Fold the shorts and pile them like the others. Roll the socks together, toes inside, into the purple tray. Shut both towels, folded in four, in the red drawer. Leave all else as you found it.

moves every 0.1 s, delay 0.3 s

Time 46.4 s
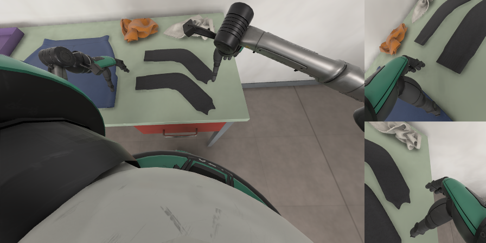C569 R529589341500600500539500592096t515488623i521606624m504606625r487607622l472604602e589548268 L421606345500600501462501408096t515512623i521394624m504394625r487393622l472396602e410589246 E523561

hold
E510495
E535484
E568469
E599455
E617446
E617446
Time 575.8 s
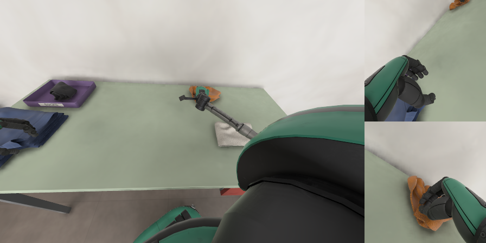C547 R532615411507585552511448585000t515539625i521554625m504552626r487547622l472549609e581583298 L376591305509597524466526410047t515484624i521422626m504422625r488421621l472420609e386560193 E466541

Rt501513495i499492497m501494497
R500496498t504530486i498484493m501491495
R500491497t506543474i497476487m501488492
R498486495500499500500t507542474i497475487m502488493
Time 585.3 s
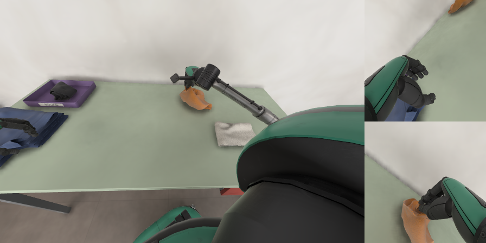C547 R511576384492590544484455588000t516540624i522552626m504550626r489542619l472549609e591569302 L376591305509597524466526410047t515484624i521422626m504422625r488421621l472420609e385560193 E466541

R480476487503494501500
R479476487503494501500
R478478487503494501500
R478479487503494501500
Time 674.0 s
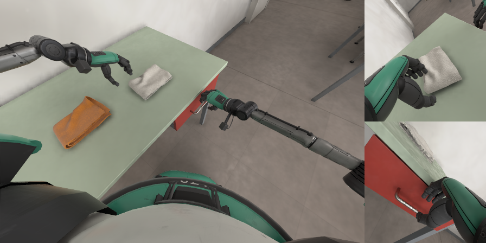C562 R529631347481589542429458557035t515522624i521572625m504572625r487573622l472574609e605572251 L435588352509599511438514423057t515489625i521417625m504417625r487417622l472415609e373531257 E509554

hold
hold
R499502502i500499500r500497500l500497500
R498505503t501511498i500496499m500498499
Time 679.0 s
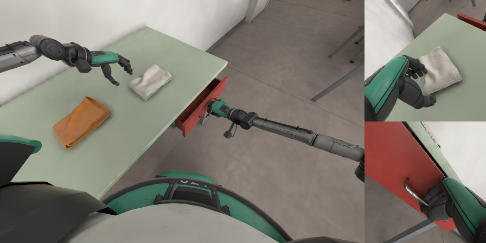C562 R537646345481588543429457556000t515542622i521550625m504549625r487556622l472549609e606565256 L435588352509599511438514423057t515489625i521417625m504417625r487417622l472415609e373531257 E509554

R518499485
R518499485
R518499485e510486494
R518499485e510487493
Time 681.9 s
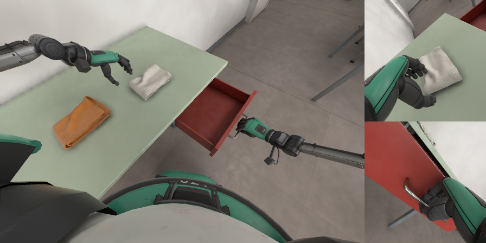C562 R572645317481589542429458556000t515540624i521550625m504548625r488556622l473548609e622547238 L435588352509599511438514423057t515489625i521417625m504417625r487417622l472415609e373531257 E509554

Rr500497499
R504499497
R507499495
R510499493l501501501
R510499493
R510499493
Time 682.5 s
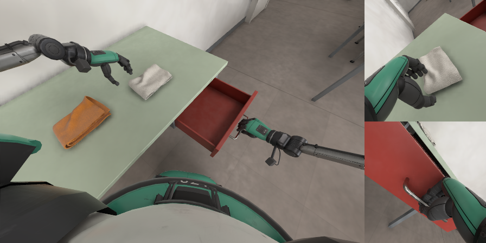C562 R572645316481589542429458556000t515540624i522550625m504548625r488555622l472548609e623547237 L435588352509599511438514423057t515489625i521417625m504417625r487417622l472415609e373531257 E509554

R509499494
R509499494
R509499494
hold
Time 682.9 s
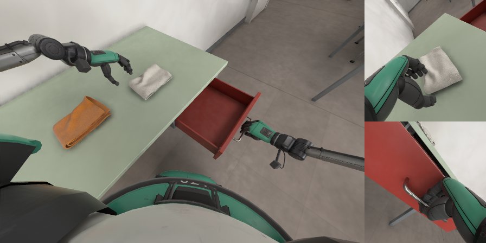C562 R576645313481589542429458556000t515540624i522550625m504548625r487555622l472549610e623546235 L435588352509599511438514423057t515489625i521417625m504417625r487417622l472415609e373531257 E509554

R503499498
hold
hold
R504499498
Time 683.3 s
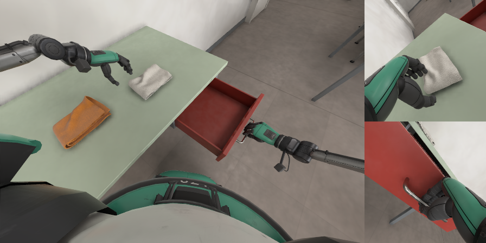C562 R579645311481589542429458556000t515540624i522550625m504548625r487555622l472549610e624545233 L435588352509599511438514423057t515489625i521417625m504417625r487417622l472415609e373531257 E509554

R508499495
R510499493l500499499
R510499493
R509499494
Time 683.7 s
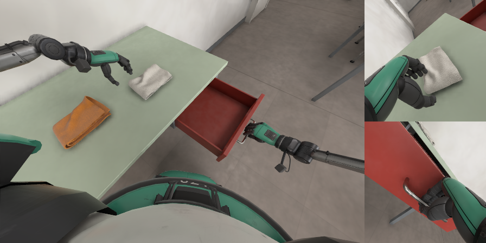C562 R580645310481589542429458556000t515540624i522550625m504548625r487555622l472549610e624545233 L435588352509599511438514423057t515489625i521417625m504417625r487417622l472415609e373531257 E509554

R509499494
R510499494
R510499494
R507499496
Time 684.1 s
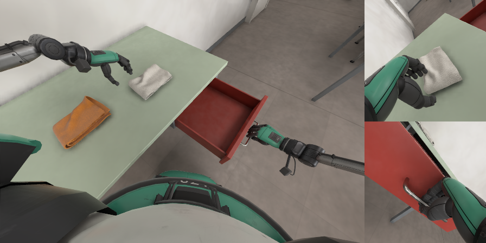C562 R583645307481589542429458556000t515540624i522550625m504548625r487555622l472548609e624544231 L435588352509599511438514423057t515489625i521417625m504417625r487417622l472415609e373531257 E509554

hold
Rr500497499l499501500
hold
Rt501510496l501501501 Lm500501500
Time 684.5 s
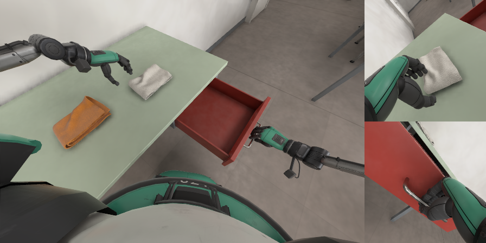C562 R586645305481589542429458556000t515540624i522550625m504548625r487555622l472548609e625543229 L435588352509599511438514423057t515489625i521417625m504417625r487417622l472415609e373531257 E509554

R502499499 L503501502499500501500
R503499499 L505503504
R505499498 L508506506498500501500
R506499497 L510508508498500502500
R507499496 L512509509498500502500
R507499496 L512509510498500502500
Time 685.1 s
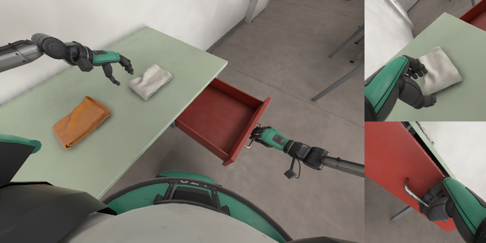C562 R586645305481589542429458556000t515540624i522550625m504548624r487555622l472549610e625543229 L436589353508599510438513423057t515489624i521417625m504418625r487417622l472415609e374532259 E509554

R507499496 L513510510497500503500
R507499496 L513510510497500503500
R507499496 L513509510498500502500e510507518
R506499496 L512508509498500502500
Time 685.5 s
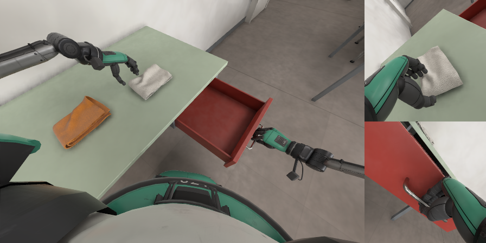C562 R588645303481589542429458556000t515540624i522550625m504548624r487555622l472549610e625542228 L440592356506600507438509422057t515489624i521417625m504418625r487417622l472415609e376536265 E509554

R506499497l500499499 L511508509498500502500
R506499497 L510508507498500502500
R505499498 L508505506
R504499499 L506504504499500501500
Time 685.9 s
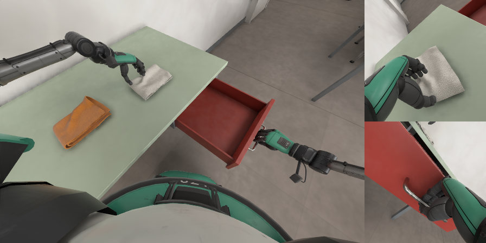C562 R590645302481589542429458556000t515540624i522550625m504548624r487555622l472549610e625542227 L445597361502600503437504422057t515489624i521417625m504418625r487417622l472415609e380540273 E509554

L503502502
Rl499500500
R502499500
hold
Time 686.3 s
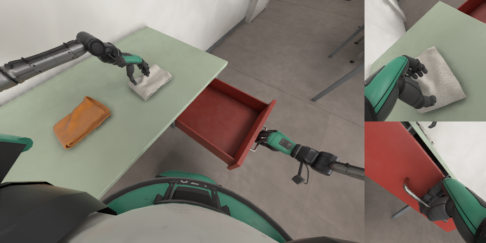C562 R591645301481589542429458556000t515540624i522550625m504548624r487555622l472548609e625542226 L448599363501600501437501422057t515489625i521417625m504418625r487417622l472415609e383543277 E509554

L500500500
Rl503500500 L500503500
L501507501
L502512502
L502515502
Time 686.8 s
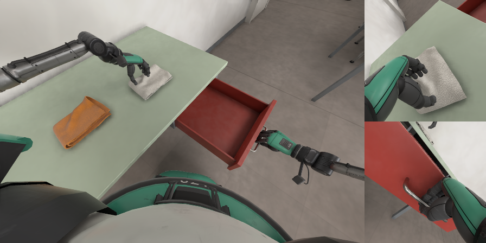C562 R591645301480589542429458556000t515540623i522550625m504548624r487555622l471548609e625542226 L449600364500600500437500422057t515489625i521417625m504418625r487417622l472415609e384543278 E509554

Rl500499500 L502517501
L501518501
L501517500
Rl499500500 L500514500
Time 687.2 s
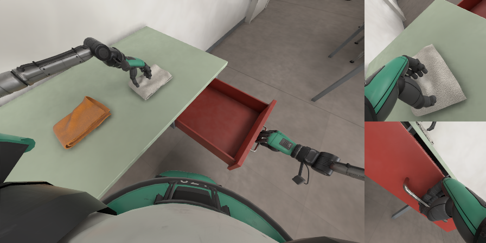C562 R592645301481589542429458556000t515540624i522550625m504548624r487555622l473549609e625542226 L450605364500600500437500422057t515489625i521417625m504418625r487417622l472415609e385545278 E509554

L500511500
L500509499
L500507499i500500501m500499500
Lt500499500i500499500
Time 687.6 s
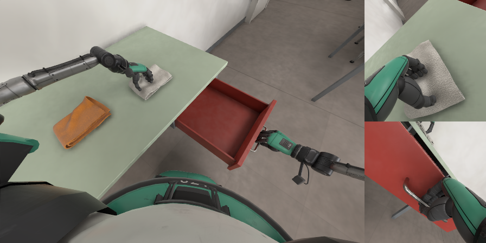C562 R592645301481589542429458556000t515540624i522550625m504548624r487555622l472548609e625542226 L450611365500600500437500422056t515489624i521417625m504418625r487417622l472415609e386547279 E509554

hold
Li500499500
Rm500497498l498500500 Lt500497500i500503500m500502501r500503500l500503500
Lt500495500i500505500m500504501r500505500l500505500
Lm500504500r500505500l500505500
Lt500495500i500505500m500505500r500505500l500505500
Li500505500m500505500r500505500l500505500
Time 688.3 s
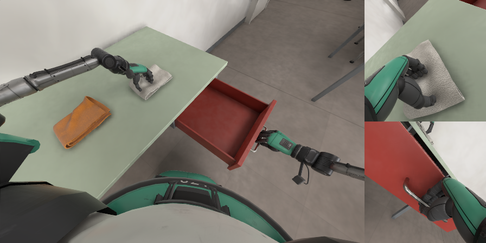C562 R592646301481588542429458556000t515540624i522550625m504548624r487555622l471549609e625542227 L450612365501600501437501422055t515489624i521419625m504419625r487417622l472416609e386548279 E509554

Lt500495500i500505500r500505500l500505500
Li500505500m500505500r500505500l500505500
Lt501495500i500505500r500506500l500505500
Lt501495500i500505500m500504500r500506500l500505500
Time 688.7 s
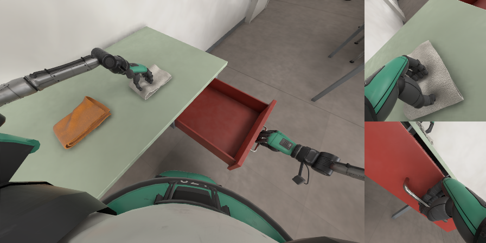C562 R591646301481589542429458556000t515540623i522550625m504548624r487555622l471549609e625542227 L450612365501600501437501422048t515486624i521423625m504423625r487424622l472423609e386548279 E509554

Lt500495500i500505500m500504500r500506500l500505500
Lt500494500i500505500m500504500r500506500l500505500
Li500505500m500504501r500506500l500505500
Lt500494500i500506500m500504501r500506499l500505500
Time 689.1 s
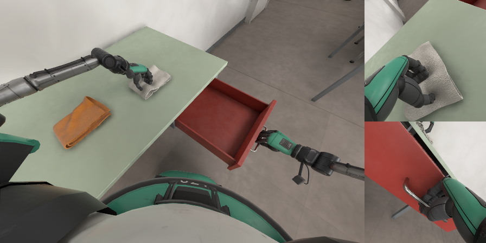C562 R592646301481589542429458556000t515540623i522550625m504548624r487555622l471549609e625542227 L450612365501600501437501422042t515484624i521427625m504427625r487430622l472429609e386548279 E509554

Lt501493500i500506500m500505500r500507499l500505500
Lt501493500i500507500m500506500r500506500l500505500
Lt501498500i500508500m500506500r500505500l500505500
Li500509499m500506499r500506500l500505500
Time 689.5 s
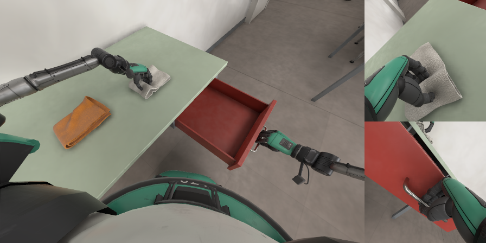C562 R592646301480589542429458556000t515540623i522550625m504548624r487555622l471549609e625542227 L450612365501600501437501422036t514481625i521430626m504431626r487436622l472436609e386548279 E509554

Li500505499m500506499r500507499l501505500
Lm500506500r501507499l501506500
Li500502499r501507499l500506500
L498507498m500506499r500506500l500505500
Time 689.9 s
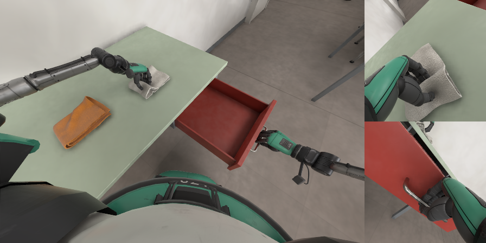C562 R591646301480589542429458556000t515540623i522550625m504548624r487555622l471549609e625542227 L450612365501600501437501422030t515481625i521435627m504436626r487442622l472441609e386548279 E509554

Lm500507499r500506499
Lt501486498i500506499m501503499r500497499l500496500
Lt502468492i499514496m501507497l500494500
Lt505454482i499522491m501511494r501497500
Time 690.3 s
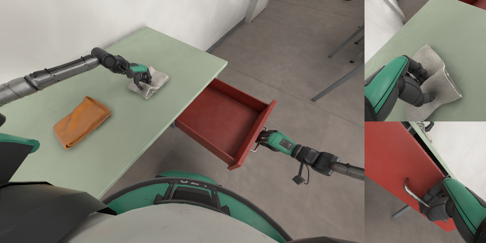C562 R591646301480589542429458556000t515540623i522550625m504548624r487555622l471549609e625542227 L450612366501600501437501422028t515482625i521437626m503441626r487449623l472449609e386548280 E509554

Rt501510497m501496498r500496499l502500500 Lt506453478i499524489m501514493r500501500l500499500
Li499523489m501515493r500503500l500502500
Rt500510497l503499500
Lt507459480i501523490m500515494r500503499l500502500
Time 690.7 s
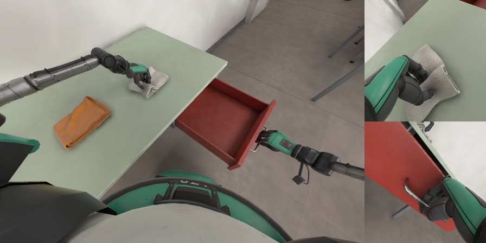C562 R592646301481589542429458556000t515540623i522550625m504548624r487555622l471549609e625542227 L450612365500600501437501422018t514474624i521440625m504442626r487446622l472445609e386548280 E509554

Li500524490r501504499l500502500
Rm500497498r501496498l500500499 Lt507458479m501516493l500502500
Lt507457479i500525489m502516493r501505499l500503500
L500507498t507457478r500505499
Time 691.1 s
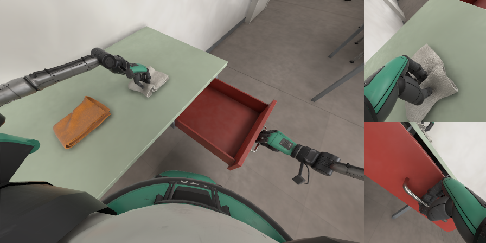C562 R592645301481589542429458556000t515540624i522550625m505548624r487555623l472549609e625542227 L450612365500600501437501422012t514470623i519442625m505443625r487446623l472446610e386548279 E509554

Li498525488m497516493r501508496
Lt505455477r501508496l501502500
Li498525488
hold
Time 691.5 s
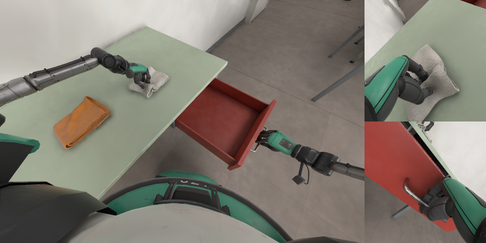C562 R592645301481589542429458556000t515540624i522550625m505548624r487554622l472549608e625542227 L450612366501600501437501422010t516471624i521444625m509446625r487448623l472449610e386548279 E509554

Lm497516493
Lt506454477i498525488
Li499526487m499517492
Lt507452476i498527487
Lm503516492
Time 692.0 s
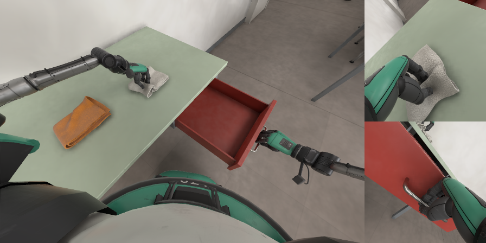C562 R592645301480589542429458556000t515540624i522550625m505548624r487554622l472549608e625542227 L450612366501600501437501422010t515471624i520445626m503447626r487451621l473451610e386548280 E509554

hold
Li497527487m501517492
Lt506451475i497527487
hold
Lt506450474i497528486m502517491
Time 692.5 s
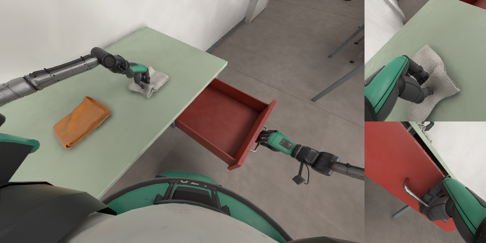C562 R592645301481589542429458556000t515540624i522550625m505548624r487554622l472549608e625542227 L450611366501600501437501422009t516471625i522445626m504448626r487452621l473451610e386548280 E509554

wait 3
L500504498
L500499499
L501491500
Rl502500500 L503483502t506450474
L504477504501500499500
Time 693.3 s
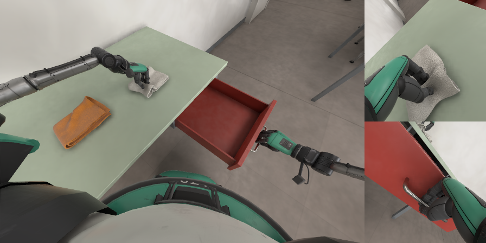C562 R592645301480589542429458556000t515540624i522550625m505548624r487554622l472549608e625542227 L450611366500600501437501422009t516471625i521446626m504449627r487453621l473451610e386548280 E509554

L504475504502500498500
L504475505503499498500i497529485
L505476507503499498500
Rl499500500 L506479507503500498500
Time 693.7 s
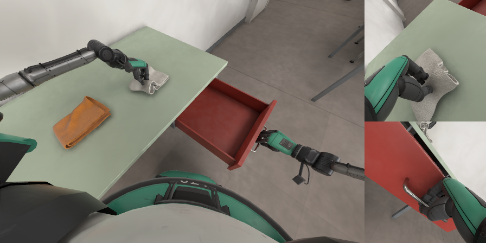C562 R592645301481589542429458556000t515540624i522549625m505548624r487554622l473549608e625542226 L451606366500600500437500422005t516468625i522446627m504449627r488454620l473451610e386546280 E509554

L505482507502500498500
L504486505502500498500
L503490504
Rl501499500 L503494502
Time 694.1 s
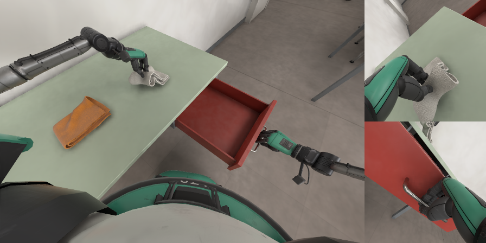C562 R592645301481589542429458556000t515540624i522549625m505548624r487554622l474549609e625542226 L453597368503600504438505422004t516466625i521446627m504449627r488455620l473451610e386545280 E509554

Rl500500501
Rl501500500
hold
hold
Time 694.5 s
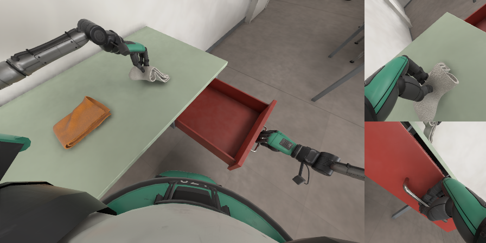C562 R592645301481589542429458556000t515540624i522549625m505548624r487554622l473549609e625542226 L454591370505600507438508422004t516466625i521446627m504449627r488455619l473451610e387544281 E509554

L501493501501500499500
L503486503
L507478505502500499500e502493505
L511474506502500498500
L513474506503500498500
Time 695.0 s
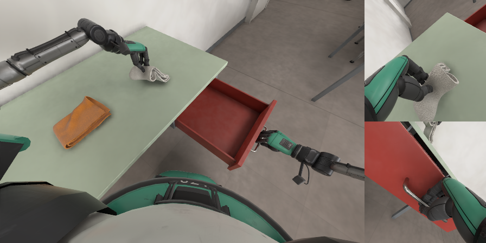C562 R592645301481589542429458556000t515540624i522549625m505548624r487554622l473549609e625542226 L455590371506600507438509422004t516466625i521446627m504449627r488455619l473451610e387544281 E509554

L516477505503500498500
Rr501497499l499500500 L521480502503500498500
L525482500502500498500
L530485497503500498500
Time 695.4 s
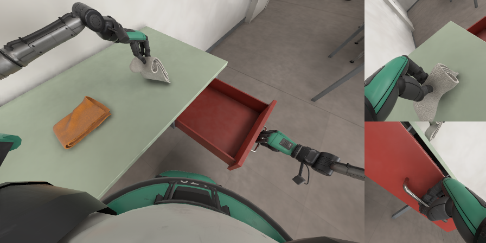C562 R592645301481589542429458556000t515540624i522549625m505548624r487554622l473549609e625542226 L459580373508599510438513423004t516466625i521445627m504448627r488455619l473451610e388542284 E509554

L533488495503500498500
Rl502500500 L533492495503500498500
Rt501511496l500500501 L532495495502500498500
Rl501499500 L532498495502500498500e512502511
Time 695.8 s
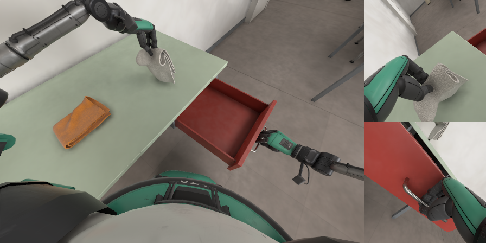C562 R592645301481589542429458556000t515540624i522549625m505548624r487554622l472549609e625542226 L469573373511598514438518423004t516466625i521445627m504448627r488455619l473451610e391542287 E509554

L532500496502500498500e513502511
L533500496503500498500
L533500495
L533500495502499499500
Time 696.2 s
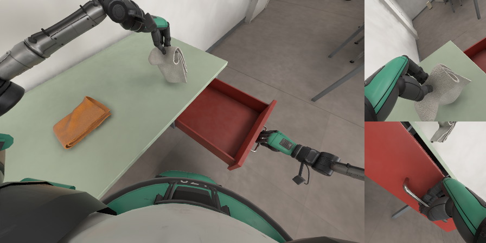C562 R592645301481589542429458556000t515540624i522549625m505548624r487554622l473549609e625542226 L481571372513598516439521424004t516466625i521445627m504448627r488455619l473451610e396543292 E509554

L532499495502499498500
L533499495503500498500
L532500494
L532500493502500498500
